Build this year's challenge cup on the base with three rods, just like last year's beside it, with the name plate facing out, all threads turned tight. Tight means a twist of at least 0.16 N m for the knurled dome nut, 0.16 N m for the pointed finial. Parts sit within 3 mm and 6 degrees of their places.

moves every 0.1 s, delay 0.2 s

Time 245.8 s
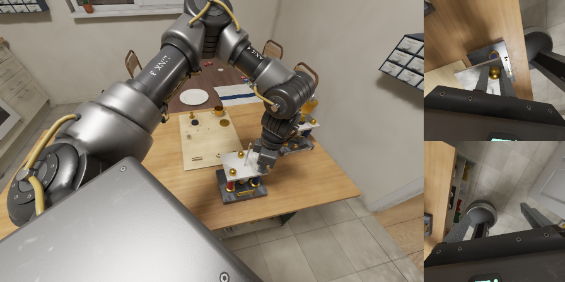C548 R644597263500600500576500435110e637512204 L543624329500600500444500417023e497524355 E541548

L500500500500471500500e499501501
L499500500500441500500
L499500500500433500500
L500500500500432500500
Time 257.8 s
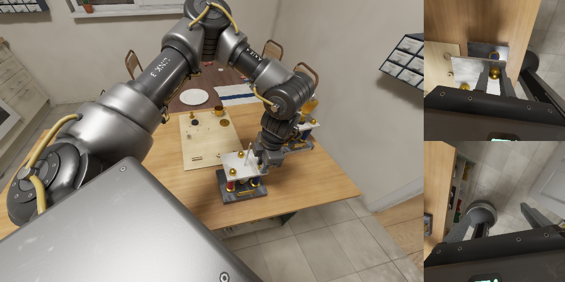C548 R644597263500600500576500435110e637511204 L543624329500600500474500403023e496526357 E541548

L500500500500568500500
L500500500500540500510
L500500500500493500505
L500500500500452500500
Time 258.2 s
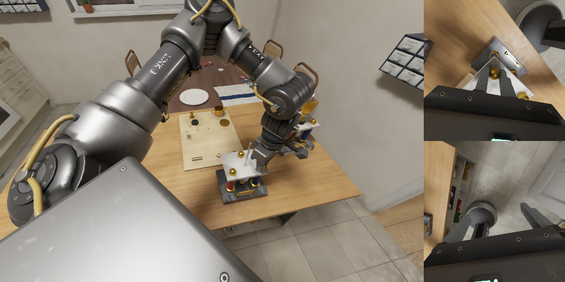C548 R644597263500600500576500435110e637511204 L543624329500600500419500442028e497523355 E541548

L499500500500435500500
L499500500500433500500e498505503
L500500500500432500500
L500499500500432500500
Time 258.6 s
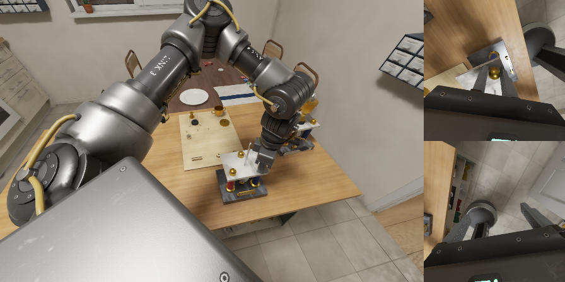C548 R644597263500600500576500435110e637511204 L543624329500600500477500403028e496526356 E541548

L500499500500432501500
L500500500500460501489
L500501500500507500500
L500500500500547500500e502493497
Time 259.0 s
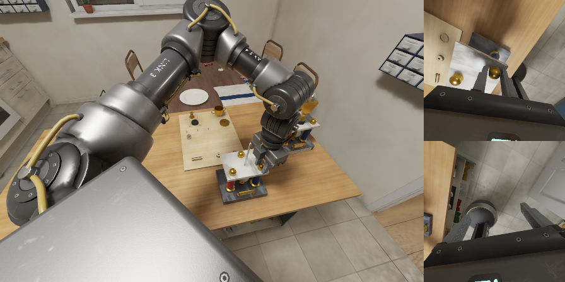C548 R644597263500600500576500435110e637511204 L543624329500600500553500415024e496528358 E541548

L500500500500565500500
L500500500500567500500
L500500500500568499500e501490496
L500500500500568499500
